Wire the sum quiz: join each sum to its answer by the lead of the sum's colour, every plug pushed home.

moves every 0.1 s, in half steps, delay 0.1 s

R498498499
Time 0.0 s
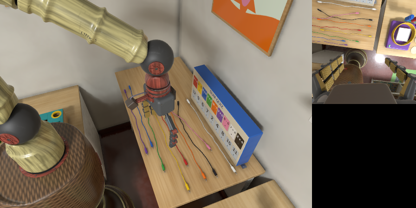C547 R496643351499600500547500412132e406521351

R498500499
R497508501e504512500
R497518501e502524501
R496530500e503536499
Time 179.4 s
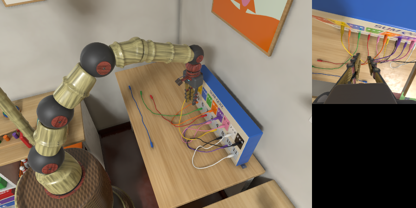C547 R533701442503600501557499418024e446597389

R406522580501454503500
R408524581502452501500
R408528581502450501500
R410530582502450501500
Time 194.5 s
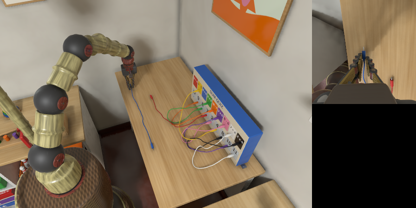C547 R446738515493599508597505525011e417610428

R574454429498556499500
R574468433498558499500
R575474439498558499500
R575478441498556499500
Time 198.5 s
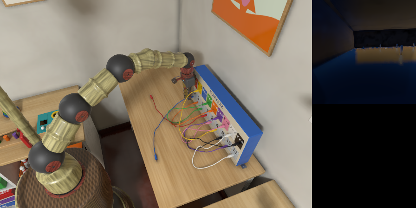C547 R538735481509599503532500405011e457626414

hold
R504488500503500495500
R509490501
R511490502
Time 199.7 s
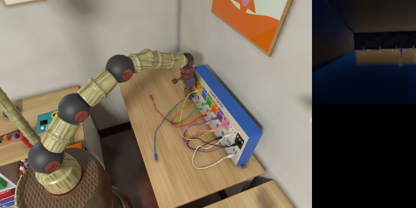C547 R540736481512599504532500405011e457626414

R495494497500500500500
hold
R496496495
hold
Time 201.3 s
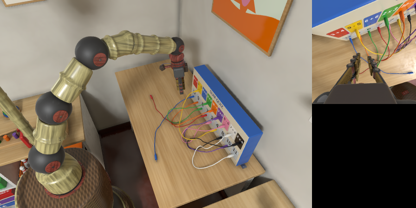C547 R523704462512599500495501400024e439596397

R454516412500560507500
R455524414501560506500
R458528414502560504500
R456532413500558504500
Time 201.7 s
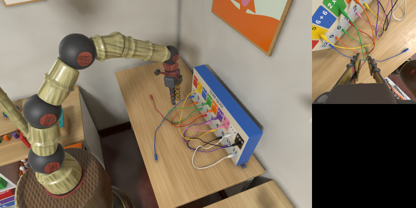C547 R513706444508600497453501412024e433589388

R456536413500558504500
R458538414502558504500
R454540409503558502500
R453542403503558502500
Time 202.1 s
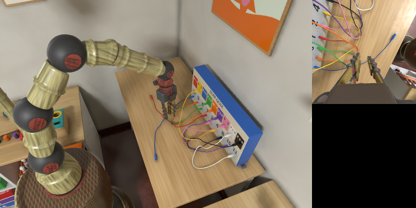C547 R504715425504600496420500440024e428586380

R452544401503556502500
R451546398502552501500
R454542402501542503500
R459536412499528502500
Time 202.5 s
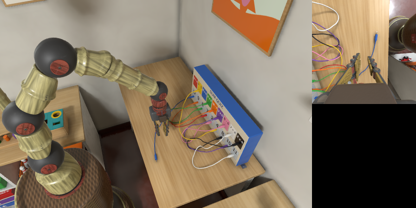C547 R494724404501600498403501478024e424583371

R468530432500514500500
R476522449
R484516469
R490510482
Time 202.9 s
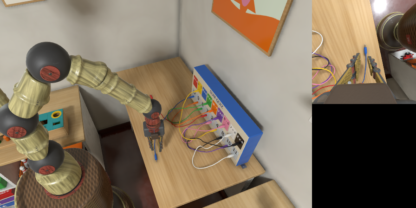C547 R487732389500600498400500491024e422583365

R495506492
R498502496
hold
hold
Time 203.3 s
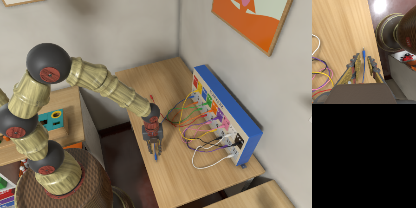C547 R486734387500600498400500491024e423583365

hold
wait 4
R497522508500496500500
R497544512500494500500
R498554511500494500500
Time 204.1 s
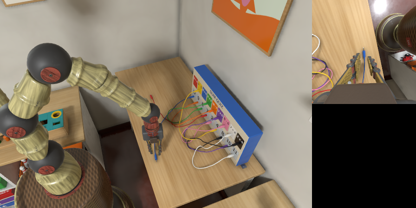C547 R486735388500600498401500490024e424584366

R500544504
R498528499
R499512497500500500476
R498504496
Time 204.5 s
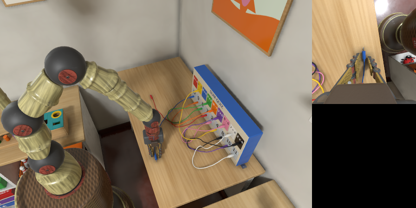C547 R486746389500600497401500487024e431589369

R497504498
hold
hold
hold
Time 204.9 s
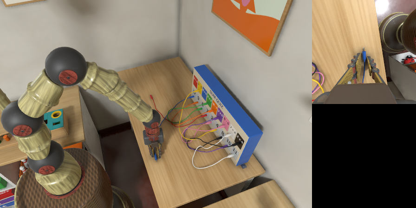C547 R486746389500600498401500487016e431589369

R495502497
hold
hold
R497476508500496500500
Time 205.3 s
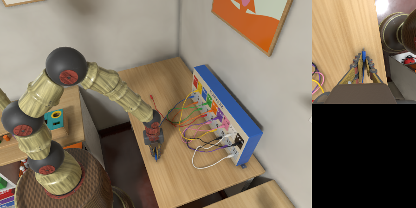C547 R486746389500600498401500487011e431589369

R499448523500490500500
R509422546500472500500
R514414564500452500500
R521420571500442500500
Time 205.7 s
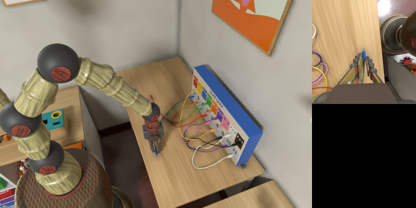C547 R486737394501600497403500477011e426585369

R526432571500440500500
R528444568501442503500
R530450564502442501500
R533456559502440501500
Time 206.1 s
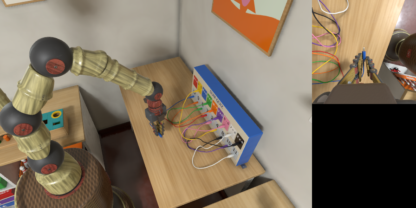C547 R492723410502600497421500439011e422583373

R538458560500440500500
R541462559500442500500
R543464559501442498500
R549464557503442499500
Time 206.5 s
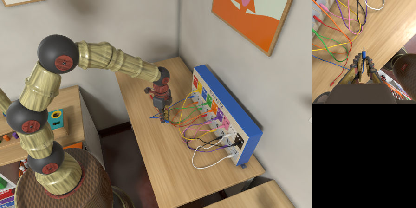C547 R500714423502600498455499411011e426584378

R556464557503442499500
R565466558500440500500
R572466558500440500500
R585464559501444498500
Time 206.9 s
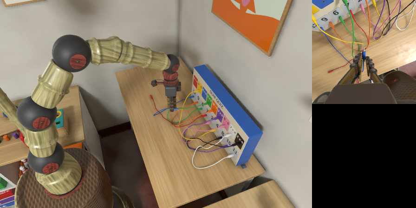C547 R512707436502600500497500400011e433588384

R595470556501452498500
R594492546501470498500
R586518536
R563532524
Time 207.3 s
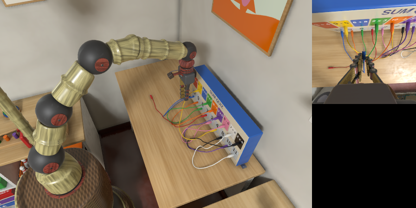C547 R531703449501600500531500405011e447599393

R542534512
R525524506
R516510501
R510500499
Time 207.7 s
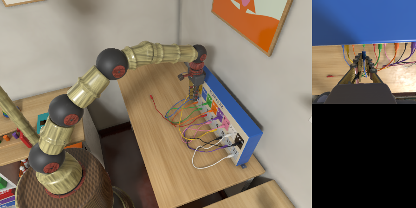C547 R542710453502600500531500405011e455609397

R504500498
hold
hold
hold
